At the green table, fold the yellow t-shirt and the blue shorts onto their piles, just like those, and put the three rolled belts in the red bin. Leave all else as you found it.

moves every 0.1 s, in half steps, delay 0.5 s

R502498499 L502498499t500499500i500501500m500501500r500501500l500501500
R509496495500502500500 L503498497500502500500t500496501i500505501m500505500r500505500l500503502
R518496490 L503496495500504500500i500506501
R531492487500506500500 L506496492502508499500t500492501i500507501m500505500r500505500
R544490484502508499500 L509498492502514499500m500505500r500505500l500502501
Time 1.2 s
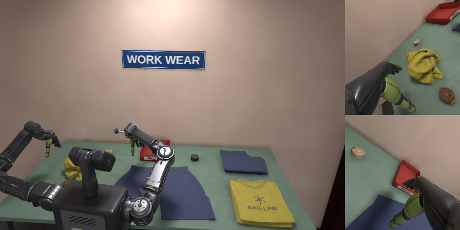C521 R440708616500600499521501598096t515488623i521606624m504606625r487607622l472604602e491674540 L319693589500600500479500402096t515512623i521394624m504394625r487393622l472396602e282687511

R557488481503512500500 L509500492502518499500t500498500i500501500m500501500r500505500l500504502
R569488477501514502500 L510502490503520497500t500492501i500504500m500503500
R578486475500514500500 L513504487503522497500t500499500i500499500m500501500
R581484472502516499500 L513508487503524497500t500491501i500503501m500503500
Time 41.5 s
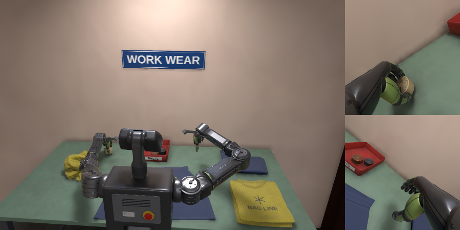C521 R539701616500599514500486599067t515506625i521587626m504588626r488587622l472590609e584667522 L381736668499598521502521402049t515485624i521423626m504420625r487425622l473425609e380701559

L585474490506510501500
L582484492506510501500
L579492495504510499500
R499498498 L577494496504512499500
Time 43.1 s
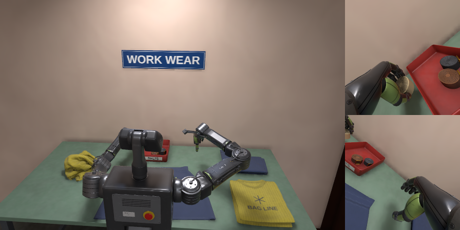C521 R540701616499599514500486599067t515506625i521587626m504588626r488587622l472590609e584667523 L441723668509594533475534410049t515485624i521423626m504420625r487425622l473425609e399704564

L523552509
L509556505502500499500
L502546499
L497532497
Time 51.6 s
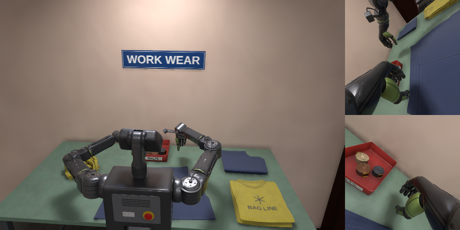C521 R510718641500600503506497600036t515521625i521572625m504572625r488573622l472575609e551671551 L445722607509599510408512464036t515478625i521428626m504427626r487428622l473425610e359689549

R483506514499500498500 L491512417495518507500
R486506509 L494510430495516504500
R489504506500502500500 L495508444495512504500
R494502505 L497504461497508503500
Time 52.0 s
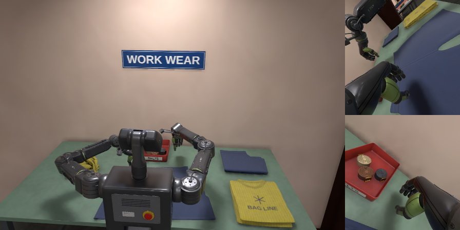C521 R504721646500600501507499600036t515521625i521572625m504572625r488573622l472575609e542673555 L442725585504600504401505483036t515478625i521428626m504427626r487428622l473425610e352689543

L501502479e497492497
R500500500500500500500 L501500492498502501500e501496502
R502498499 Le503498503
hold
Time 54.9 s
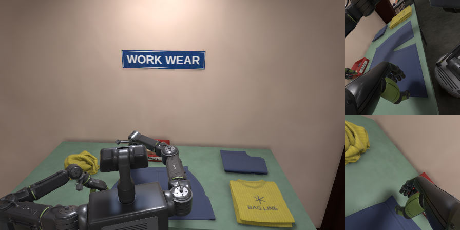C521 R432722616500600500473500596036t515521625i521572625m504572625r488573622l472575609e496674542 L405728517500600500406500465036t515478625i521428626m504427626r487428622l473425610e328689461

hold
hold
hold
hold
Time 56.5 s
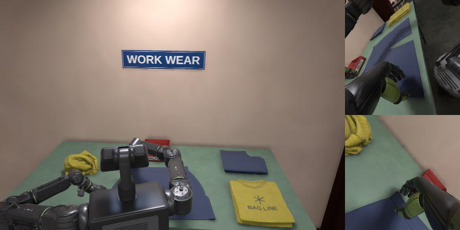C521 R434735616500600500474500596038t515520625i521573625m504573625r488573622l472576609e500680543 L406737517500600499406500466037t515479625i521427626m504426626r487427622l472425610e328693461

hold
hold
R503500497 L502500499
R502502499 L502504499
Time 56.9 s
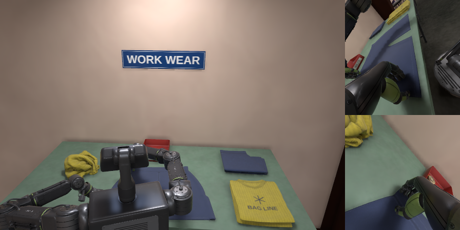C521 R434744616500600500474500596038t515520625i521573625m504573625r488573622l472576609e499684543 L406744517500600500406500465037t515479625i521427626m504426626r487427622l472425610e328696460

R502506499 L502506499
R500506497 L503504500
R503504497 L502504499
R503506497 L502506499
R502506499 Li500499500
Ri500500501 L502504499
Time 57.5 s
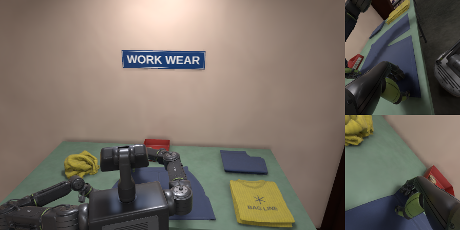C521 R434745616500600500474500596038t515520625i521573625m504573625r488573622l472576609e499685543 L406745517500600500406500465037t515479625i521427626m504426626r487427622l472425610e328696460

R502508499
Rm500500501
hold
Ri500501500 Li500498500
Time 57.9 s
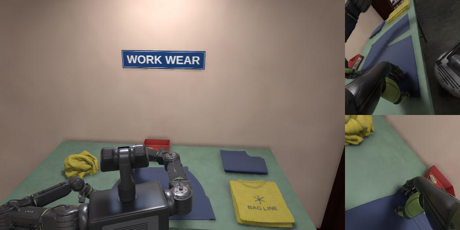C521 R434745616500600500474500596038t515521624i521573625m504573625r488573622l472576609e499685543 L406745517500600501406501465037t515479625i521427625m504427625r487427622l472425610e328696460

R502508496i500502500m499501501
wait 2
Rm500501500 Lt501501500
Rt501501500i500500499m501500500r500495500l500495500 Lt501497500i500502500m500503500r500503500l500503500
R503506497t501512498i500494499m501496499r500493500l500493500 Lt501488498i500504500r500505500l500505500
Rt502523494i500488497m500493498 Lt502476494i500510498m500506499
Rt503531490i500484497m500491498 L500506497t503470490i499515497m500508498r500504500l500504500
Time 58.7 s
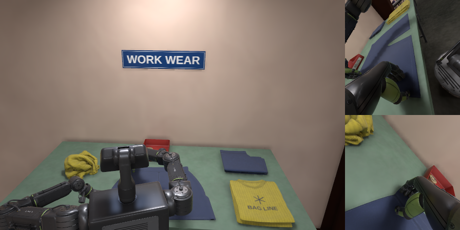C521 R434745616500600501474499596038t515520624i521573625m503573625r488573622l472576609e499685543 L406745517500600501406501465037t515479625i521427625m504427625r487427622l472425610e328696460

Rt503525491i500487497m500492498r500498500l500497500 Li499514497m500508498r500504500l500504500
R503504497i500491498m500494499r500497500l500496500 Lt501486494i500511497m500507498r500505500l500505500
Rt500504500i499494499m500495500r500495500l500495500 Lt500495499i500508498m500505499r500505500l500505500
R503504497t498479508i500508503m500504503r500501500l500501500 Lt500498500i500506499m500504500l500504500
R502498499500500500500i500510504r500503500 L502498499500500500500t500500501i500505499r500504499
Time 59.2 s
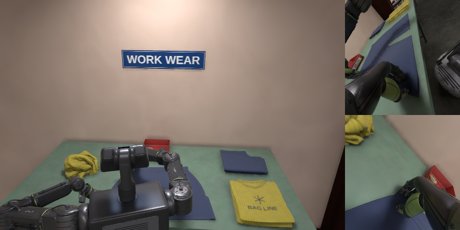C521 R434746616500600500474500596010t516540620i521563623m504566623r488567622l472569609e499685543 L406745518501600501406501465010t516459620i521435624m504432624r487432622l472430610e328697460

Rt498481506i501511504m500507504 Lt500498500i500506499m500504500r500504499l500503500
Rt499489502i500509502m500506502
Rt499493501m500504502 Lt500496499i500506498l500502500
Lt501495499i500507498m501504499r500502500l500502500
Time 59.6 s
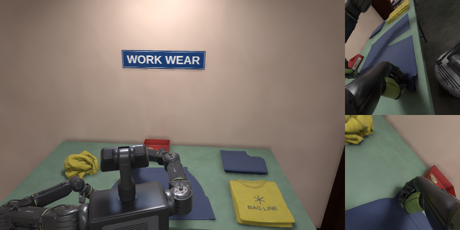C521 R434746616500600501474500596000t517547619i520558623m504561623r488563622l472565609e499685543 L406745517500600501406501465001t517453618i521438624m504437624r487437622l472435610e328697460

Rt500497501i501504501m500502501 Lt500498500i500505499m501503499
Rt500499501i501503501 Lt500502502i500503500m500502500r500502500
Ri501502500 Lt499505502i500501500m500501500r500502500l500501500
Rt501500500 L502502499t499506502r500502500l500501500
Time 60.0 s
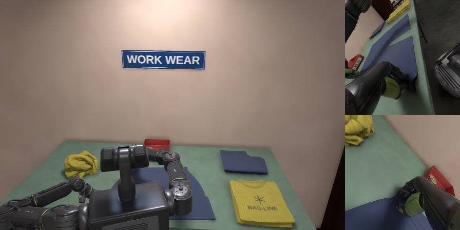C521 R434745616500600501474499596025t515527624i521567626m504567626r488566622l472568609e499685543 L406745518501600501406501465001t516455620i521440624m504438624r487440621l472438610e328697460

R503506497i500501500m500501500 L502504499r500502500l500502500
Rt500501499 Lt500504501i500500501
R502508499t500506500i500495500m500495500r500495500l500495500 L500504497t501500500i500501500m500501500
Rt500506500i500494500 L500506497t501490497i499506499m500503500
Ri500493500m500494500 Lt503479491i499511496m500506498
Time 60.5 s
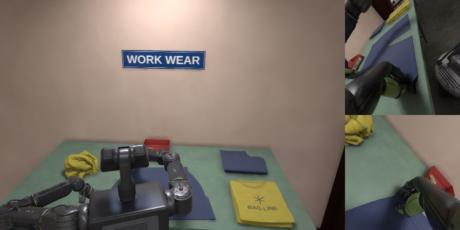C521 R434745616500600501474499596027t515526625i521568626m504567626r488566622l472568609e499685543 L406745518501600501406501465004t515459622i521440625m504439625r487442622l472440610e328697460

Rt501508498i500495499m500497499r500494500l500495500 Lt503476489i499513495m500507497
Rt502520494i499490497m500495498r500494500l500495500 Lm500507497r500502500l501501500
R503508497t503526490i499487495m500493497l500495500
Rt502524491i499488496 Lt503478489i500513495
R503506497t502519491i500489496m500494498r500499500
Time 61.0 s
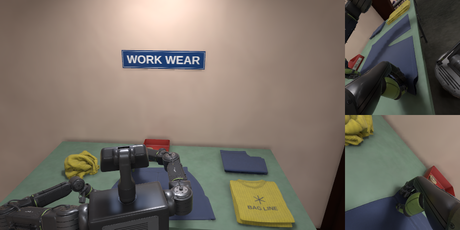C521 R434745616500600501474499596021t515528625i521565626m504564626r488563622l472564609e498685543 L406745518501600501406502465004t515460622i521441624m504440624r487443622l472442610e328697460

Rt502518491i500488495r500499500l500499500 Lm501507497l500501500
R504506499t502516492i500489496m500494498r500498500l500498500 L499504498
R504508499t502516492 Lt503478489m501508497
Rm500493498r500498500 L500506497
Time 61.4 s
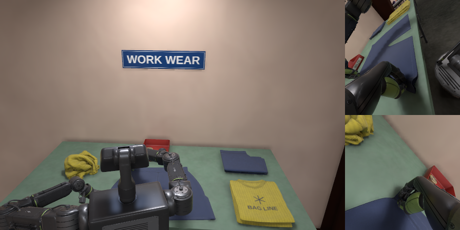C521 R434745616500600501473499596000t516542621i520556624m504559624r488556622l472559609e498685543 L407745518501600501406502465000t515457622i520442624m504441624r487444622l473442610e328697460

Rt502517492i498488495r500498500l500498500 Lr501502500
Rm501493498 Li499514495
Rt502518491 Lm500508497
Ri500486494m501493497r500499500l500499500
Lt503477489
R503508497 Ll500501500
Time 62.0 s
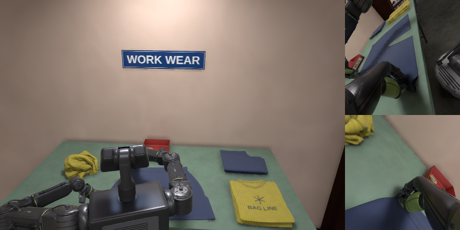C521 R434745616500600501473499596000t516547620i521554624m503556624r488553622l472555609e499685543 L406745518501600501406502465000t516457622i521442624m505441624r487444622l473444610e328697460

R503504497t503519491 L500500497m500508497r500502499
R504500499 L502492496i498515494
R506494498 L507484496
R506486498m501492497r500499500l500499500 L509476498500500503500i499515494
R506482498 L509472498
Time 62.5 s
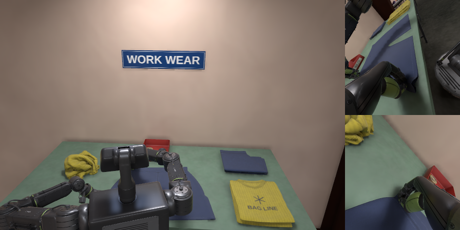C521 R434745616500600501473499596000t516547620i523553624m504556624r488552622l472554609e499685543 L406745518501600501406502465000t516457622i522442625m504442625r488445622l473444610e328697460

R506480498 L509472495498500501500
R506480498t503519490m500493497r500499500l500499500 L509472495m501508497
R506480501498500501500 L509474498
R506484501 L507478499
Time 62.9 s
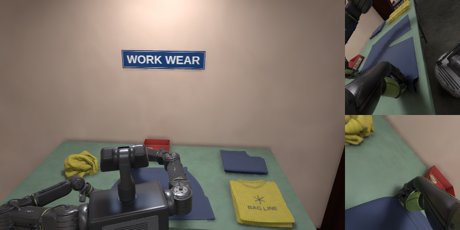C521 R434744616500600500474500596000t516548621i523554624m504555624r488552622l472554609e499684543 L407743518500600501406500465000t515457622i520442625m504442625r488445622l473445610e328696461

R504486499500500500500i497486494 L506482498t503476488m500509496
L505490496498500501500r500501500
R502496499 L503496497
Rm500493497 Li499516494l500501500
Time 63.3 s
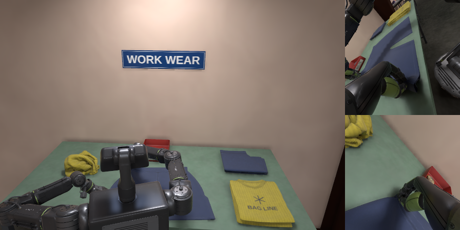C521 R435741616500600500473500596000t516548621i523554624m504554624r488550622l472552609e501682543 L409737517500600500406500465000t516457622i521442625m505442625r488446622l473445610e329694463

hold
hold
Rr500499500 Lr500501500
Rl500499500
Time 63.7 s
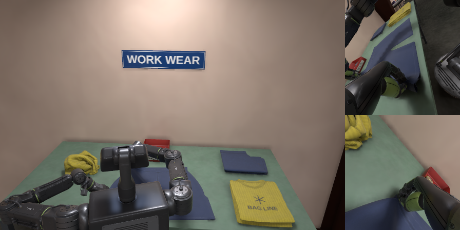C521 R435739616500600500473500596000t516548621i524553624m504554624r488550622l472552609e501682543 L409735517499600499406499465000t516457622i521442625m504442625r488446622l473445610e329693464

L502496499
R504496499 L506488498
R506492498 L512478498
R507488499 L520468496
R509488498m501493497 L526460497
R509488498 L529454497
R509486498 L533452496502502499500
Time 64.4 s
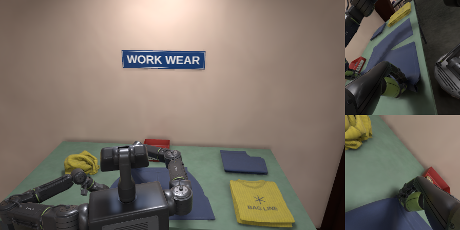C521 R435739616500600500473500596000t516548621i524553624m504554624r488549622l472551609e501682543 L409735517499600499406499465000t516457622i522442625m504442625r488447622l473446610e329693464

R510484500 L534454498
R512484498 L534454498
R512486498 L536456496e519470536
R509486498 L539458497e519470536
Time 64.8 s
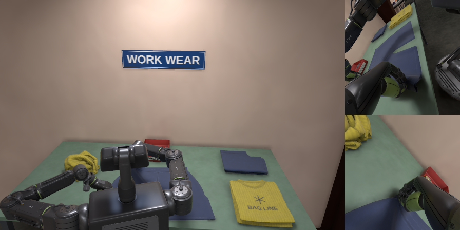C521 R436737616500600500473500596000t516548621i524553624m504554624r488549622l472551609e502681544 L414726517500600499406499465000t516457622i522442625m504442625r488447622l473446610e331690469

R509486498 L539460497
R510486497 L540460495
R510486500 L542460497
R509486498 L543462498
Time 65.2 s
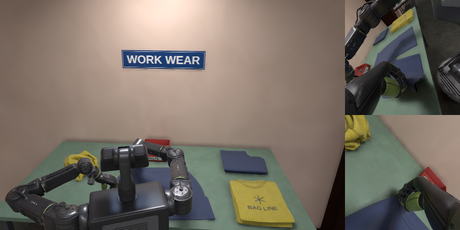C521 R438735616500600500473500596000t516548621i524553624m504553624r488549622l472551609e505679544 L422717517500600500406500466000t516457622i522442625m504442625r488447622l473446610e334685476

R509486498 L542464497
R509486498 L540468495
R506490498 L533476496501498502500
R503492497 L522484498
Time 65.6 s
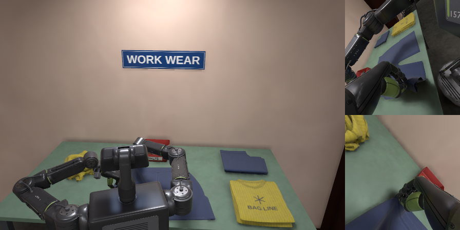C521 R440732616500600500473500596000t516548621i524553624m504553624r488549622l472551609e506678544 L430709517500600500406500466000t516457622i522442625m504442625r488447622l473446610e339680484

L510490497
hold
L500498497
R502498499
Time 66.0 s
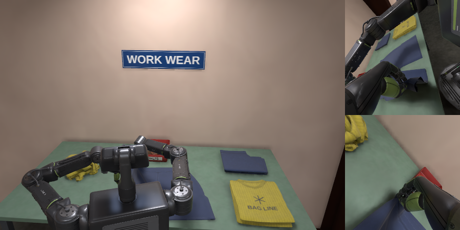C521 R442730616500600500473500596000t516548621i524553624m504554624r488549622l472551609e508677544 L438702517500600500406500465000t516457622i522442625m504442625r488447622l473446610e346675491

hold
hold
hold
hold
B500499500
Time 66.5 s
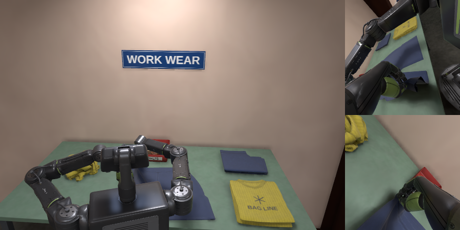C521 R442730616500600500473500596000t516548621i524553624m504554624r488549622l472551609e508677544 L440701517500600500406500465000t516457622i522442625m504442625r488447622l473446610e347674492

B498493500
B495483500
B491471500
B488460500
B486451500
B484445500
B482440500
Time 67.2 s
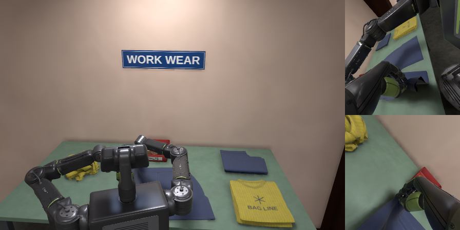C521 R443730616500600500473501596000t516548621i524553624m504554624r488549622l472551609e511677544 L440702517500600500406500465000t516457622i522442625m504442625r488447622l473446610e350674492

B481439500
B481438500
B483441500
B484444500
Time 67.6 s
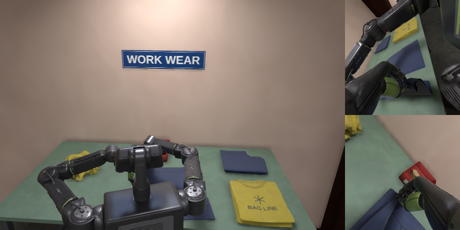C521 R463729616500600500473500596000t516548621i524553624m504554624r488549622l472551609e533676543 L461701516500600500406500465000t516457622i522442625m504442625r488447622l473446610e371674492

B486452500
B488460500
B491470500
B495482500
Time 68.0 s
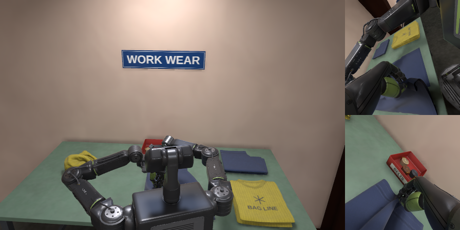C521 R487730615500600500473500596000t516548621i524553624m504554624r488549622l472551609e553677543 L484701515500600500406500465000t516457622i522442625m504442625r488447622l473446610e391674491

hold
hold
hold
hold
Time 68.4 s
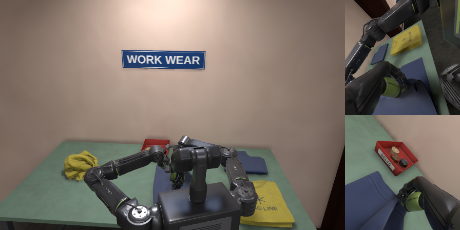C521 R511730614500600499473500596000t516548621i524553624m504554624r488549622l472551609e578677542 L509701515499600500406499465000t516457622i522442625m504442625r488447622l473446610e417674490

hold
hold
hold
hold
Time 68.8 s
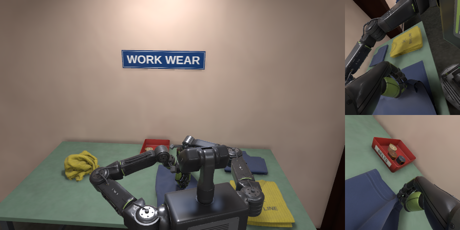C521 R513730614500600499473501596000t516548621i524553624m504554624r488549622l472551609e579677542 L511701515500600500406500465000t516457622i522442625m504442625r488447622l473446610e418674490

hold
hold
hold
hold
